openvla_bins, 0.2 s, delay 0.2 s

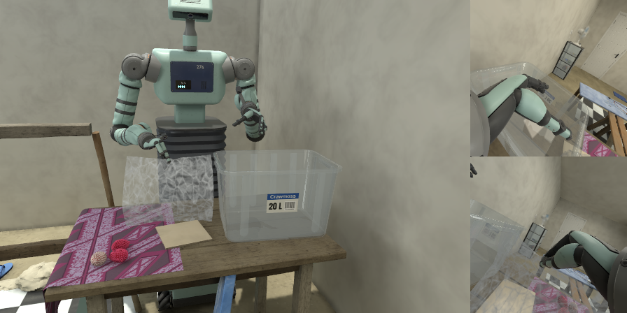R -230 14 1083, 55 81 -19, 25 -38 -89, 0, tips 12 36 105, 14 45 106, 5 38 53. L 44 -102 1109, -47 60 -64, -88 -27 39, 81, tips 13 10 103, 18 -89 104, 3 -89 105. Camera 1109, 2 -97 -24

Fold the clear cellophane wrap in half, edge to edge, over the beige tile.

128 131 128 123 129 127 1 128 128 128 128 128 128 128 128 128 128 128 128 128 128 128 255 128 128 128 128 128 128 128 128 128
